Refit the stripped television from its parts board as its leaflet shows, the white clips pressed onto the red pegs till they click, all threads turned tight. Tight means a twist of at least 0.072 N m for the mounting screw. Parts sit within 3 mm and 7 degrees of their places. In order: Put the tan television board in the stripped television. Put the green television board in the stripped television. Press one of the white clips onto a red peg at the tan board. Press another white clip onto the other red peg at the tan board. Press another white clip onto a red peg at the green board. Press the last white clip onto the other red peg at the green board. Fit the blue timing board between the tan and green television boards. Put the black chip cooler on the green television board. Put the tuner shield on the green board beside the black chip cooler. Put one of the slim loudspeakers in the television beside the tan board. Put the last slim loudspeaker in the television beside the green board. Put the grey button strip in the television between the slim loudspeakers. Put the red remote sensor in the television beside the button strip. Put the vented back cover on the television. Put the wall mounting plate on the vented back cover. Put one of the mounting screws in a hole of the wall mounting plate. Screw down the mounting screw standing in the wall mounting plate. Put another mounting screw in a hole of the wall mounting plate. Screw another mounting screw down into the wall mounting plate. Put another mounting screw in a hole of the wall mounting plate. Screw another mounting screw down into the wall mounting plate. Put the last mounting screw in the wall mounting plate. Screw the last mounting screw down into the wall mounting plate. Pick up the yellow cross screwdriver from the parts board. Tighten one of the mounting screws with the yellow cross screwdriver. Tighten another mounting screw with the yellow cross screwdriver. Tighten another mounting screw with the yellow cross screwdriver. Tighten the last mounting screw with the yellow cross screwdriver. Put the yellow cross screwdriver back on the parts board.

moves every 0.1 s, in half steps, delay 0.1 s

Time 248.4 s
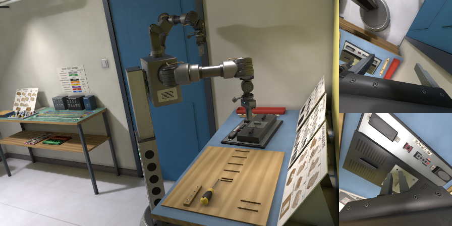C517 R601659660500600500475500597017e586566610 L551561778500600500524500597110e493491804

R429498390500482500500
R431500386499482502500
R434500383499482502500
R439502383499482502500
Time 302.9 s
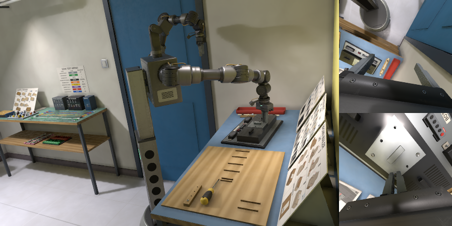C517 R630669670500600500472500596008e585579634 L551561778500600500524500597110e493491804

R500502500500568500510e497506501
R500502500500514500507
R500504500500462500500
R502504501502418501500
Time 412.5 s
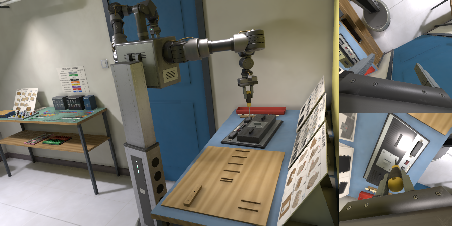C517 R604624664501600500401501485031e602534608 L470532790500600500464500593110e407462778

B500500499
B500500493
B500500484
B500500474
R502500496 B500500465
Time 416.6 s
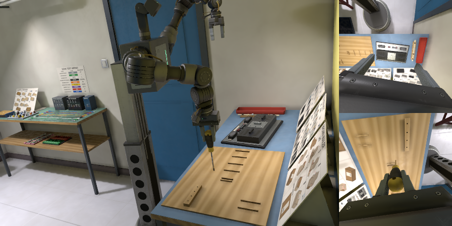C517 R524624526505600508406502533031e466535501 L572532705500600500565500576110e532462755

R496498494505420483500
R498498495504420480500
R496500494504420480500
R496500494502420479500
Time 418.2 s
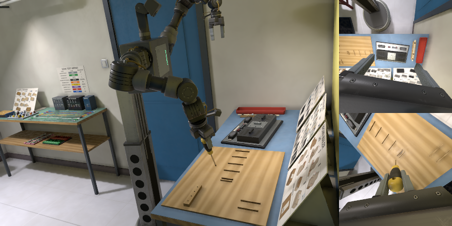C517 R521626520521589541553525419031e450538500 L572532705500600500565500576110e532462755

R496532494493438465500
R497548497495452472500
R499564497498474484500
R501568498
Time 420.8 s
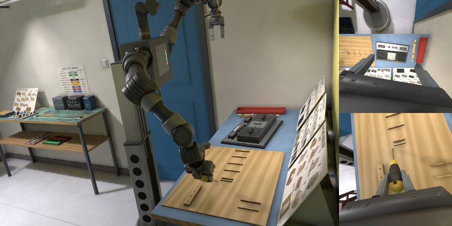C517 R515662508524584548589501454032e462552502 L572532705500600500565500576110e533462755

R486550477
R491550481
R493554482
R494552484
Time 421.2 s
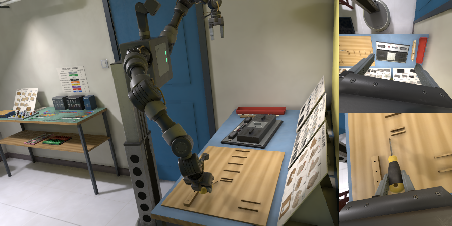C517 R512672504524584548589501454032e466560504 L572532705500600500565500576110e533462755

R496546490
R496534494
R497524497
R497516497
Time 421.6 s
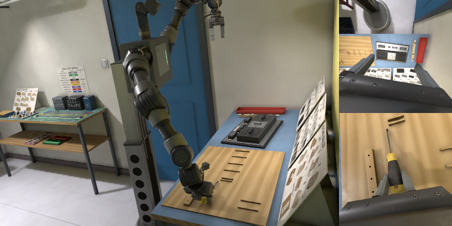C517 R511680502525584548589501454032e470569508 L572532705500600500565500576110e533462755

R499510497
R501508498495500502516
hold
hold
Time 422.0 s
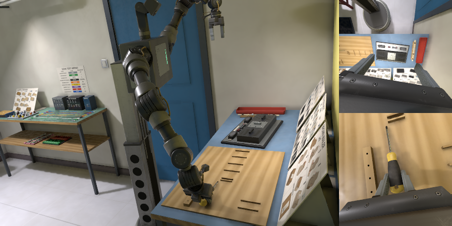C517 R511682501525584548589500454033e470571509 L572532705500600500565500576110e533462755

hold
hold
R500500500500500500500
hold
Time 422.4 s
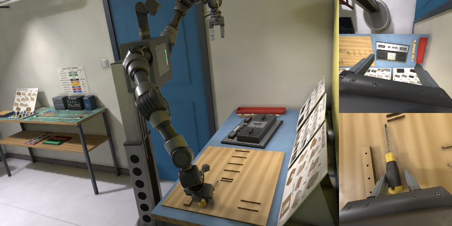C517 R511682501524585547589500454048e470571509 L572532705500600500565500576110e533462755

hold
R500474500
R499446502500500500509
R497416503495500502500
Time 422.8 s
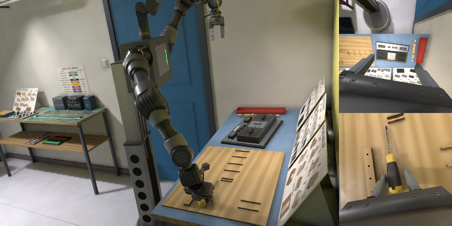C517 R511679501524585547589500454048e470569508 L572532705500600500565500576110e533462755

R490404509489500506530
R481398518480500511500
R475402528472498514536
R471404533468498519500
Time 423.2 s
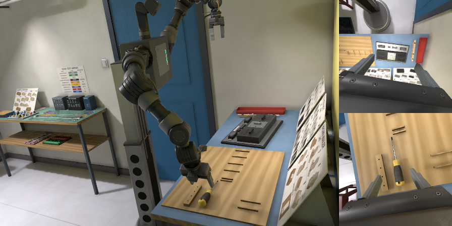C517 R509660504520591537588500453084e460550501 L572532705500600500565500576110e533462755

R470408531468500519519
R476424525472500514500
R484448517480500511500
R492474509
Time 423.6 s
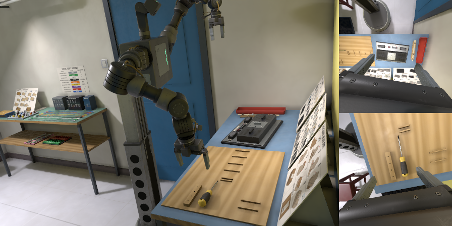C517 R504642510510598517589499454110e447539500 L572532705500600500565500576110e533462755

hold
R500500500499500502500
hold
hold
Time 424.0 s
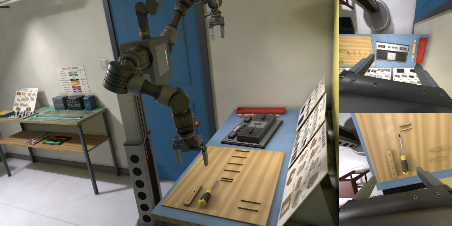C517 R503641510508599515588500453110e446538500 L572532705500600500565500576110e533462755

hold
hold
hold
hold
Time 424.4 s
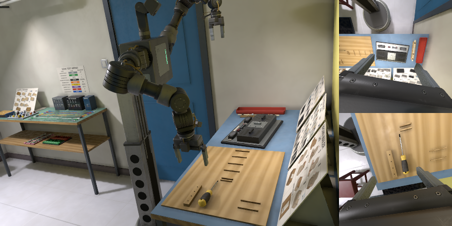C517 R503640510507599515588500453110e446538500 L572532705500600500565500576110e533462755

hold
hold
hold
hold
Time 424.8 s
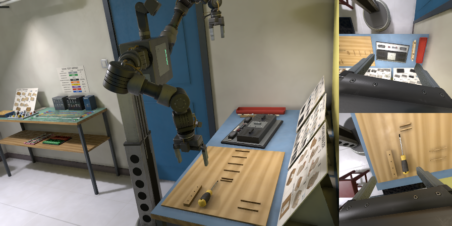C517 R503641510507599515588500453110e446538500 L572532705500600500565500576110e533462755

hold
hold
hold
hold
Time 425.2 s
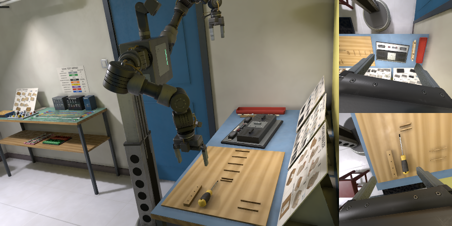C517 R503641510507599515588500453110e446538500 L572532705500600500565500576110e533462755

done
